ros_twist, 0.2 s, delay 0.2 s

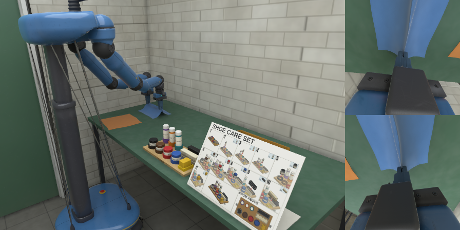R 603 48 66, 1 0 -100, 100 -6 1, 2. L 616 251 65, 0 1 -100, -100 6 0, 2. Base. Camera -472 -1523 680, 57 75 -33, 79 -61 -3

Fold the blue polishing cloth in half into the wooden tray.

right_twist: {linear: {x: -0.002, y: 0.000, z: 0.089}, angular: {x: 0.00, y: 0.00, z: 0.00}}
right_gripper: {position: 0.000}
left_twist: {linear: {x: -0.001, y: 0.000, z: 0.088}, angular: {x: 0.00, y: 0.00, z: 0.00}}
left_gripper: {position: 0.000}
cmd_vel: {linear: {x: 0.000, y: 0.000}, angular: {z: 0.00}}
